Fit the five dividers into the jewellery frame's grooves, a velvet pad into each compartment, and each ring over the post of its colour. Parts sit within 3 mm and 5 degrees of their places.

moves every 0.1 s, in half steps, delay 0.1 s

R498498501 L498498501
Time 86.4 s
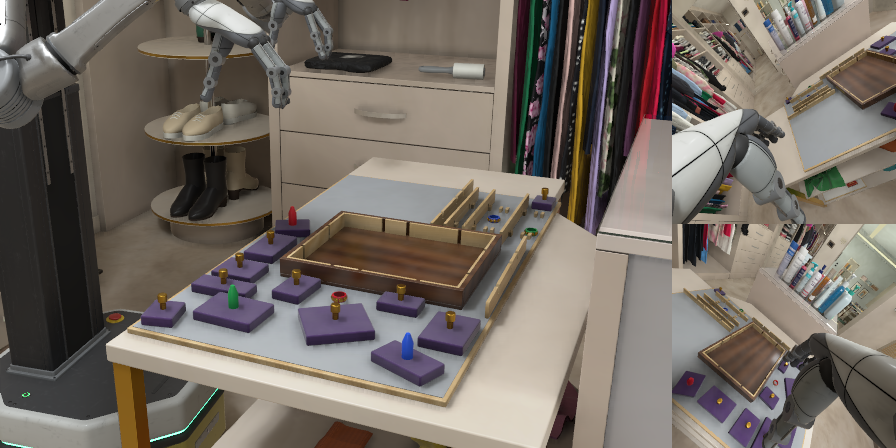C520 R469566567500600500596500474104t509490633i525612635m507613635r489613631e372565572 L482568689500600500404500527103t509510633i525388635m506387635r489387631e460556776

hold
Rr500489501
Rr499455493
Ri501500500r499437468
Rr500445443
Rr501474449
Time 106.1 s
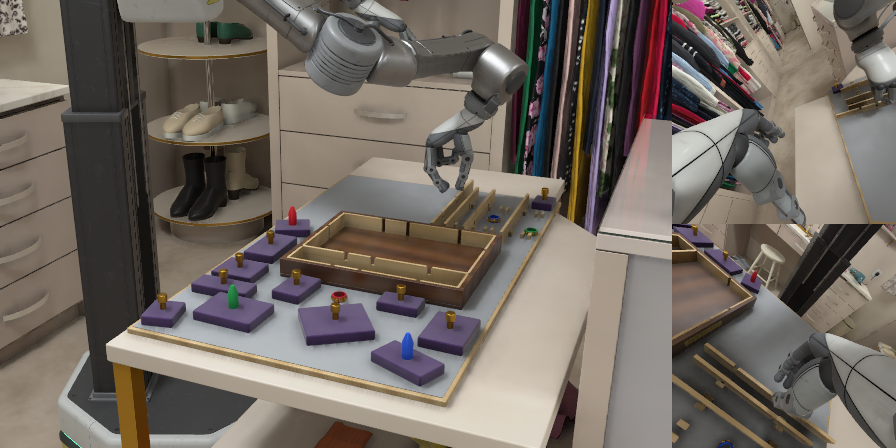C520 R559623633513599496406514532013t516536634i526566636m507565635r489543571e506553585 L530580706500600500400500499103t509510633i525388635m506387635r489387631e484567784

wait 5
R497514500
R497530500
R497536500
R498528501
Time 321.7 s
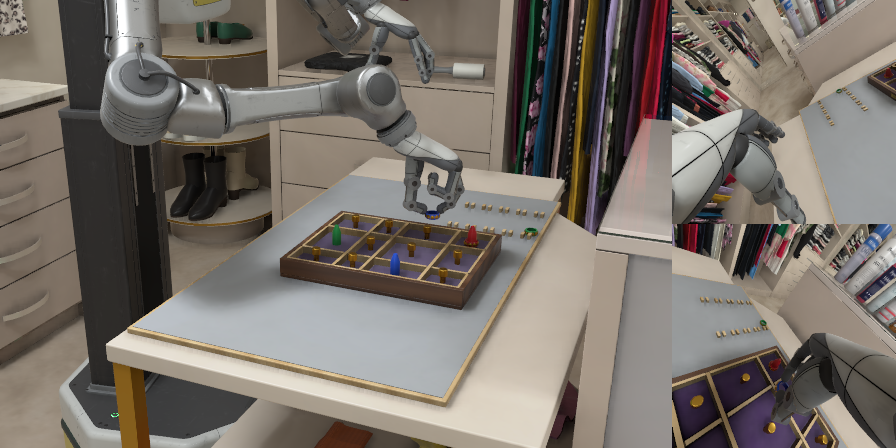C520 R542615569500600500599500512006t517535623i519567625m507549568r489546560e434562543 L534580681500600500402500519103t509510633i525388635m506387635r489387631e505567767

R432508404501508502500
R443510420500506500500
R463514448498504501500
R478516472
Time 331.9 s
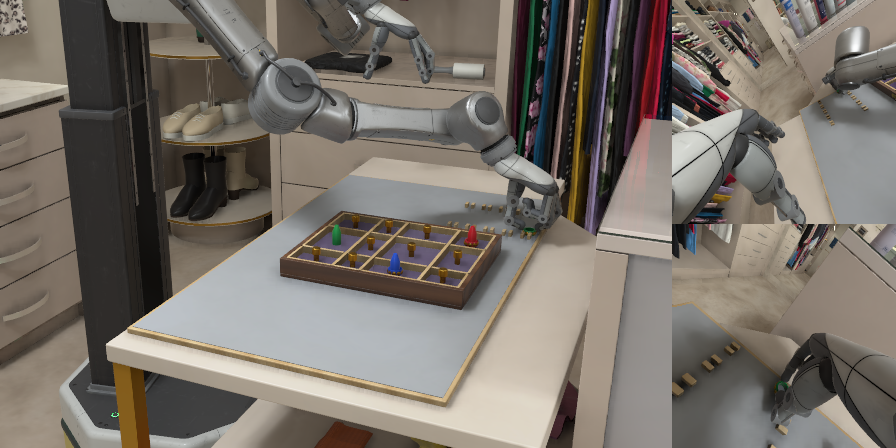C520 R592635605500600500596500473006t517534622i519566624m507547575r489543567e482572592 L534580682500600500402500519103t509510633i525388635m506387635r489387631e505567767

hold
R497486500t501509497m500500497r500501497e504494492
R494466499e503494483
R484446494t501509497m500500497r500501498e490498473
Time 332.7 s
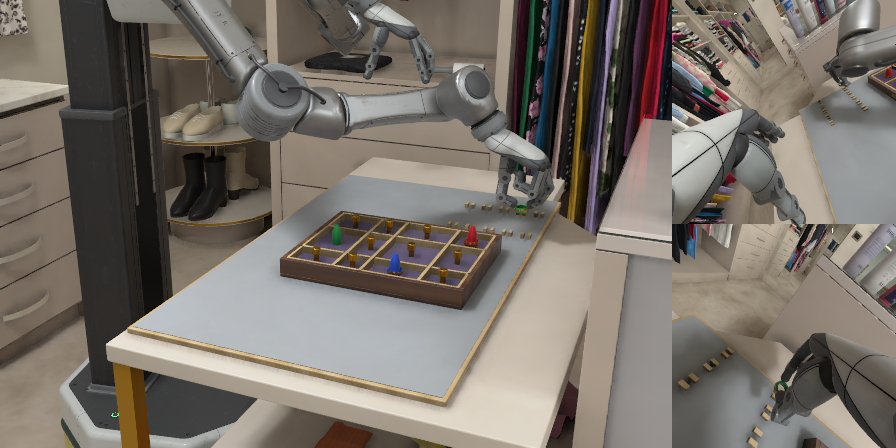C520 R585622603500600500596500473006t517534623i519566624m507548569r489545562e476573583 L534580682500600500402500519103t509510633i525388635m506387635r489387631e505567767

R386470468t501509497i501491496r500502499
R382480466
R381490464
R380494462500502503500e398508452
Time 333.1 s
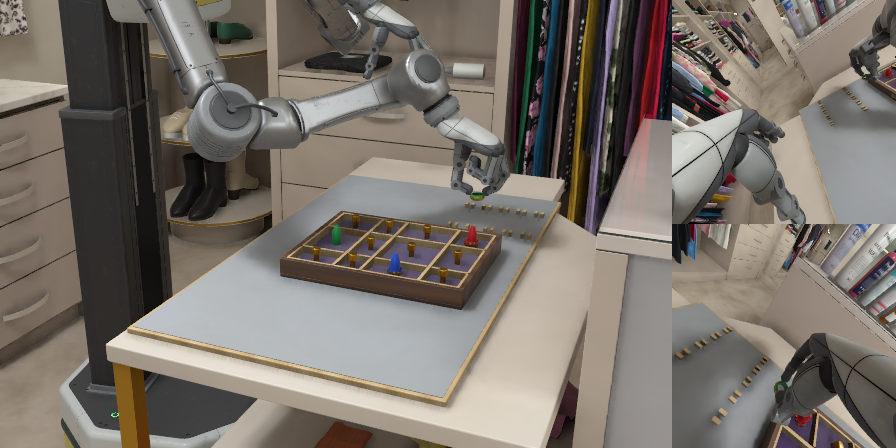C520 R563616596501600500596499472007t517534623i519566624m507548568r489547560e456579571 L534580682500600500402500519103t509510633i525388635m506387635r489387631e505567767

R380498465e397502455
R380500465501502502500e392498459
R380502465
R381504464
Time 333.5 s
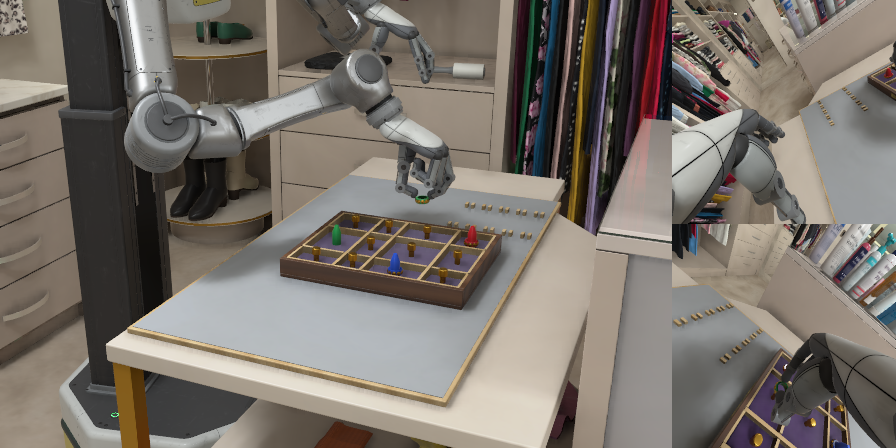C520 R538615589501600500596499471007t517534623i518566624m507548568r489547560e433580562 L534580682500600500402500519103t509510633i525388635m506387635r489387631e505567767

R380506465500502503500
R389508468
R405510474
R430512481
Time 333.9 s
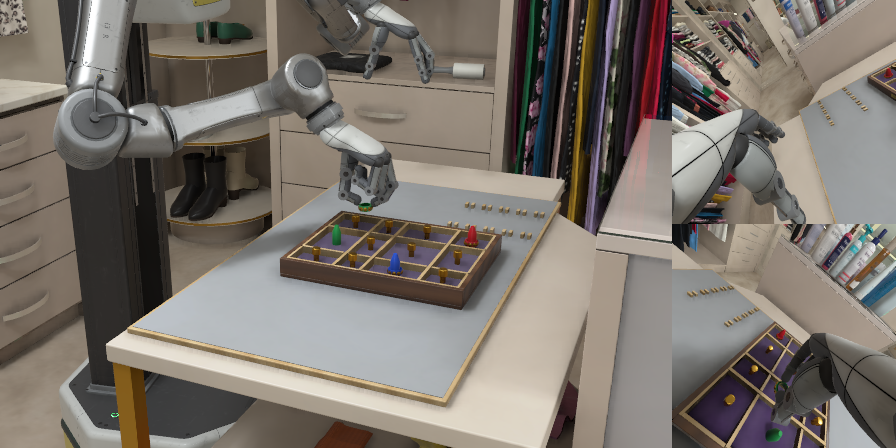C520 R514616581501600500595500470007t517534623i518566624m507548568r489547560e408577556 L534580681500600500402500519103t509510633i525388635m506387635r489387631e505567767

R457516488e458484493
R479516495
R492510499
hold
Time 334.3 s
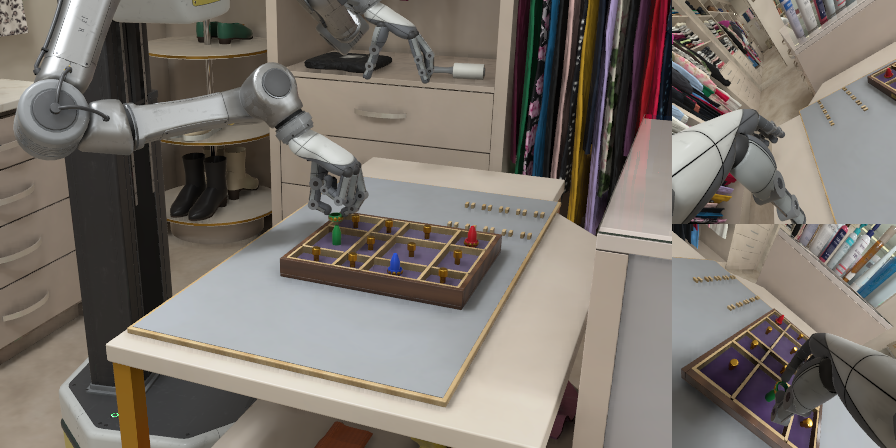C520 R504619579500600500595500470007t517534623i518566624m507548568r489547560e397573555 L534580681500600500402500519103t509510633i525388635m506387635r489387631e505567767

hold
R498498501
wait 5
R500498503
hold
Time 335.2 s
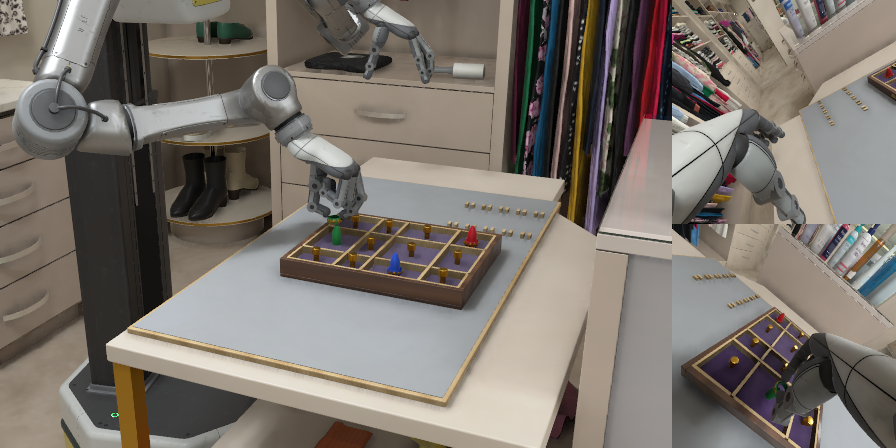C520 R504620578500600500595500469007t517534623i518566624m507548568r489547560e397573555 L534580681500600500402500519103t509510633i525388635m506387635r489387631e505567767

hold
hold
R501502502501500502500
R503506500503500500500
R503510500
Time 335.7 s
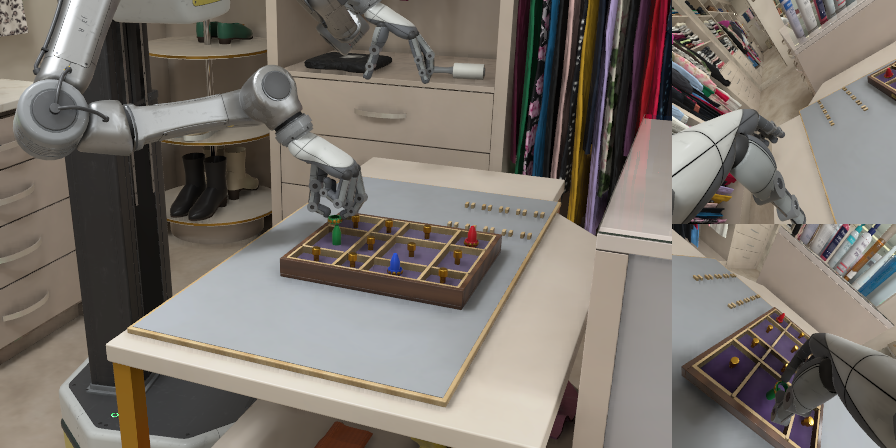C520 R504620579499600500595501469007t517534623i518566624m507548568r489547560e397573555 L534580681500600500402500519103t509510633i525388635m506387635r489387631e505567767

R501514502
R498518501
R497522502
R497522502
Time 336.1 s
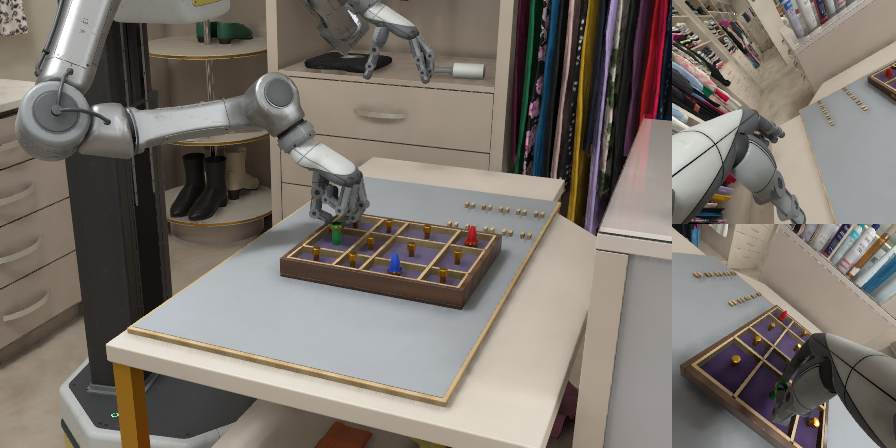C520 R505623578499600501595501470007t517534623i518566624m507548568r489547560e397574556 L534580681500600500402500519103t509510633i525388635m506387635r489387631e505567767

R498522501
R497522502t500505499i501493498
R497524502t500506499i501493498
Rt500507499
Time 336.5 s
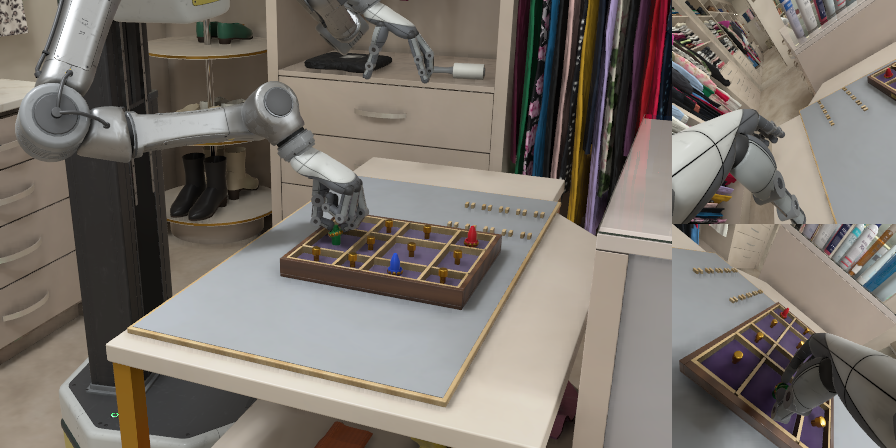C520 R505627579500600501595500470003t517536621i519564623m507548568r489547560e397575558 L534580682500600500402500519103t509510633i525388635m506387635r489387631e505567767

hold
Rt501507498
R498498501t501507498
hold
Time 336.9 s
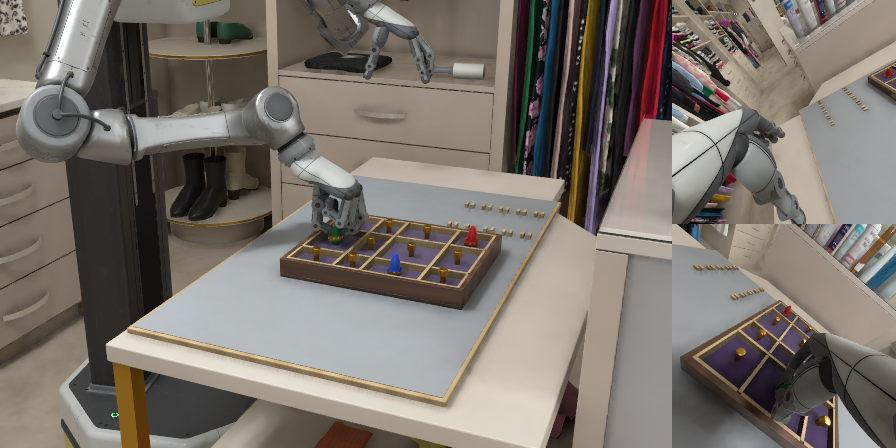C520 R505628579500600501595501470003t517537622i519564624m507548568r489547560e396576558 L534580682500600500402500519103t509510633i525388635m506387635r489387631e505567767

hold
hold
hold
R498500501t500504499i501495497
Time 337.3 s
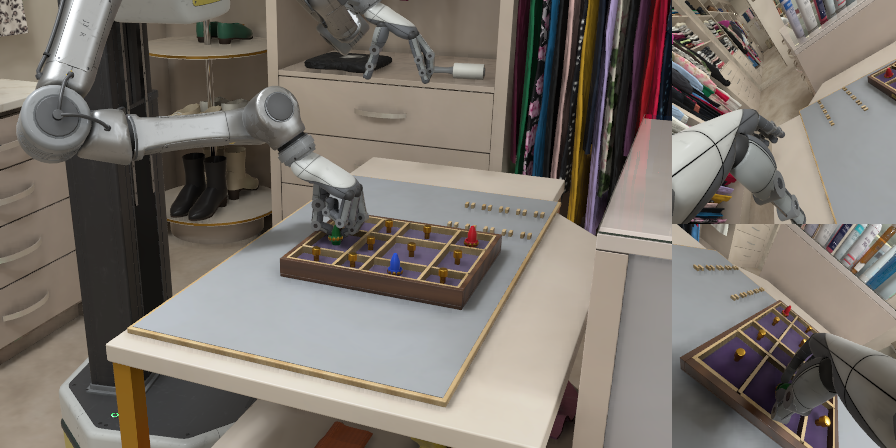C520 R505628579500600501595501470003t517537622i519564624m507548568r489547560e397576558 L534580681500600500402500519103t509510633i525388635m506387635r489387631e505567767

R498504501t500503500i501496498m500500501r500499502
R498510501m500500502r500499503
Rt500504499i501495498
Rt501505499i501494498
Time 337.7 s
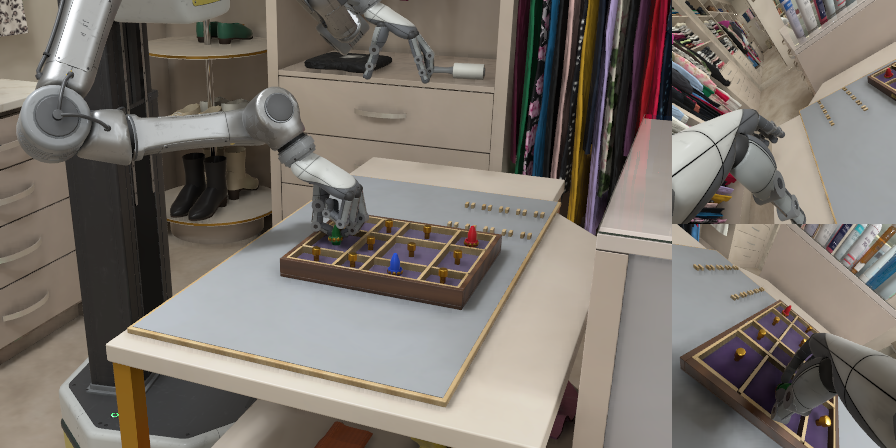C520 R505629579500600501595501470003t517536622i519564624m507548569r489546561e397576559 L534580682500600500402500519103t509510633i525388635m506387635r489387631e505567767

Ri501493497m500500499r500500499
Rt501506499
R498498501t501507498i501492496m500500498r500500498
Rt501507498
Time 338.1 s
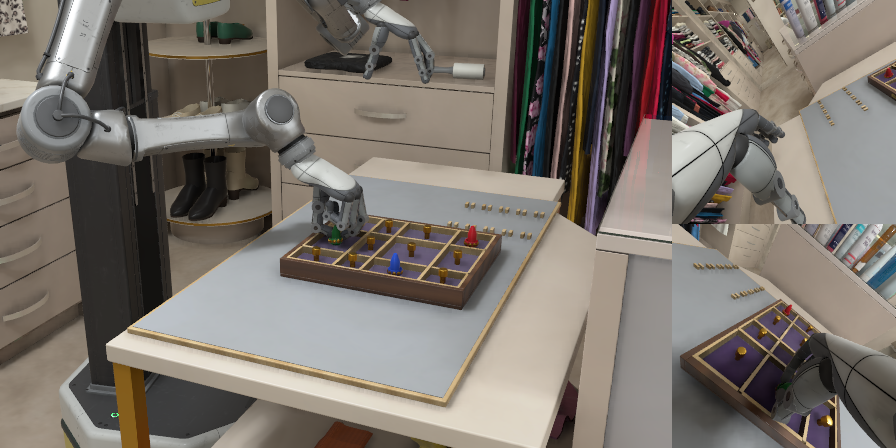C520 R505629579500600501595501470003t517537622i519564624m507548569r489546561e397576559 L534580682500600500402500519103t509510633i525388635m506387635r489387631e505567767

Rt501507498
Rt501507498
Rt501507498
Rt500503499i500497498
Rt500499500i500501500
hold
Rt500499500i500501500
Rt500499500i500502500
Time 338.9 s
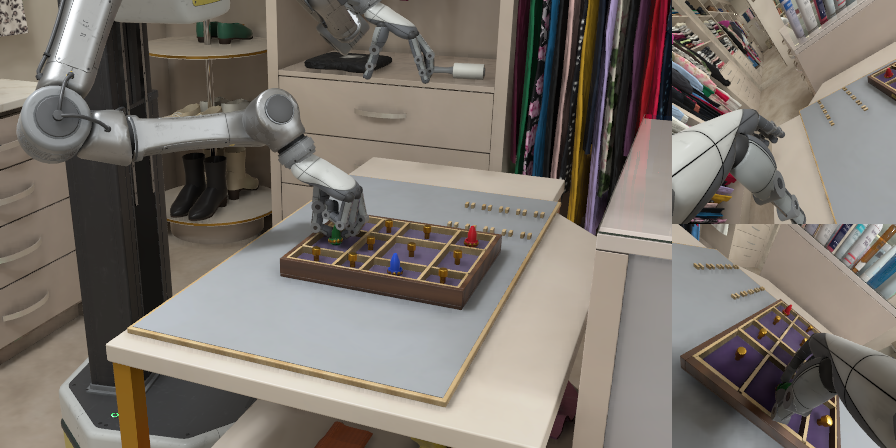C520 R505629579500600501595501470004t517536622i519564624m507548568r489546560e397576559 L534580682500600500402500519103t509510633i525388635m506387635r489387631e505567767

Rt500497500i500503500
Rt499496500i499504500
Ri499504500m500499505r500498504
Rm500499506r500497507
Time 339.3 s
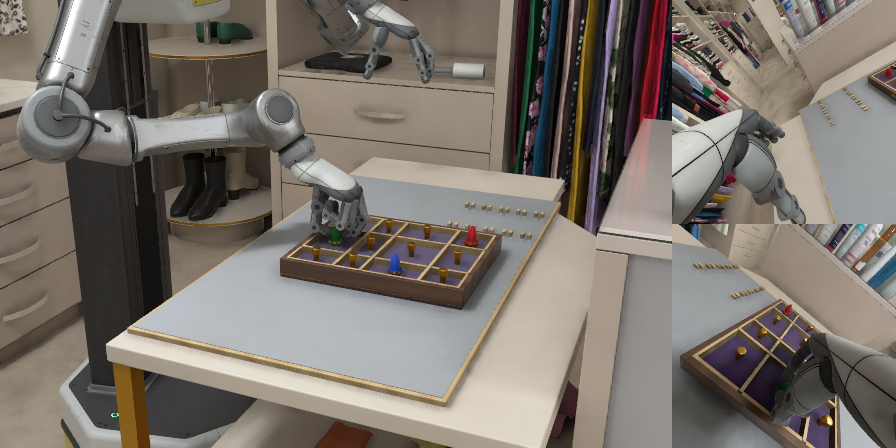C520 R505629579500600501595501469008t517533622i518567624m507548568r489546560e397576559 L534580681500600500402500519103t509510633i525388635m506387635r489387631e505567767

Rm500500507r500497507
Rm500500507r500499506
Rm500500506r500500504
Rr500501503
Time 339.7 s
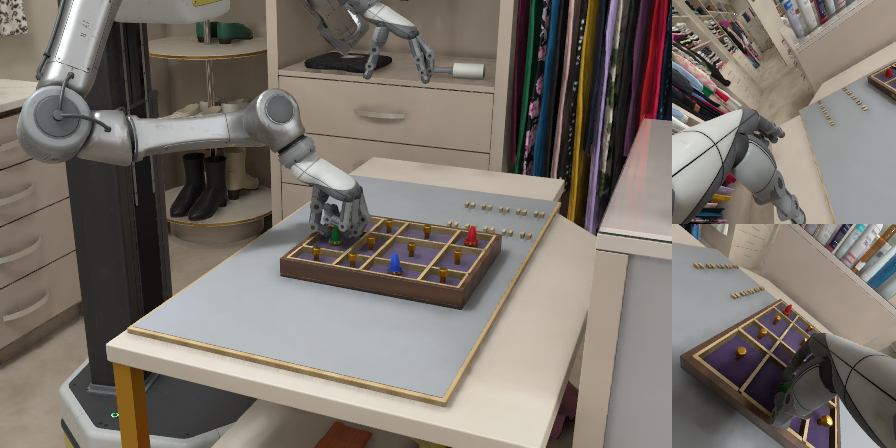C520 R505629579500600501595501469011t517531622i518570624m507547576r489543568e397576559 L534580681500600500402500519103t509510633i525388635m506387635r489387631e505567767

hold
R498482501
R498458501
R501422504
